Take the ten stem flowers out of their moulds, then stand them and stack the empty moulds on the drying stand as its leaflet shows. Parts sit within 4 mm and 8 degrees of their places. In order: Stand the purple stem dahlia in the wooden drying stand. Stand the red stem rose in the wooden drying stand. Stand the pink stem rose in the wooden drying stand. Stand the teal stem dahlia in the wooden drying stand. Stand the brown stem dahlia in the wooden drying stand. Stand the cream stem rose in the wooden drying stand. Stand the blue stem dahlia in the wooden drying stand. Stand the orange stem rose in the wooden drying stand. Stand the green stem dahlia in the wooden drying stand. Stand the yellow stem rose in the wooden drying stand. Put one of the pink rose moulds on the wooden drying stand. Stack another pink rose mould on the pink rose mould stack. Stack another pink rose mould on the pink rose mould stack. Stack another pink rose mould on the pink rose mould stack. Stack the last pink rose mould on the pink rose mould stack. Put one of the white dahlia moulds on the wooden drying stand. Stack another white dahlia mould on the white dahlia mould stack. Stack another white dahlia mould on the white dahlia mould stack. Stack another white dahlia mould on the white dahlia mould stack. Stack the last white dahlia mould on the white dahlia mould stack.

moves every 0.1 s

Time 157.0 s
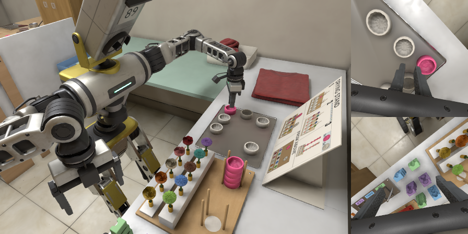C536 R452612329500600500580500560110e385578312 L559651476500600500503500600020e517594532

L505513548500491500500e471517515
L505513543500492500500e476514511
L504515529501495500500e484509507
L502515514501498500500
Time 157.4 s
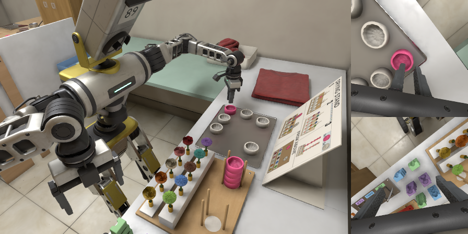C536 R452612329500600500580500560110e385578312 L562658492500600500493500600020e506599538

L501509504
L500503502
hold
hold
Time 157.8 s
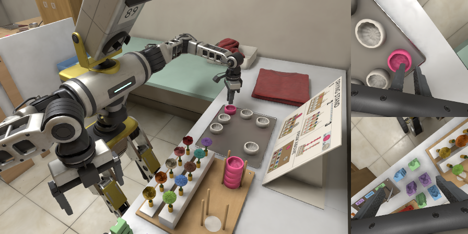C536 R452612329500600500580500560110e384578312 L562659493500600500493500600020e506600538

L500509499
L500517500
L500518500
L500514500
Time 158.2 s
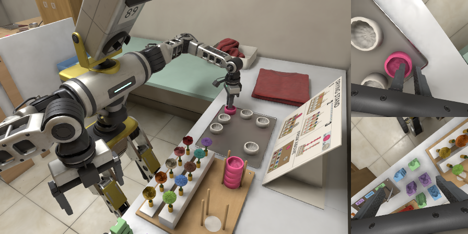C536 R452612329500600500580500560110e385578312 L562665493500600500493500600020e507599538

L500508500
hold
hold
L500500500500500500487
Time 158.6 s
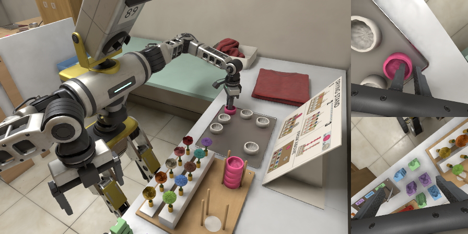C536 R452612329500600500580500560110e385578312 L562667493500600500493500600020e507599538

hold
hold
hold
L500498500500500500497
L500491500
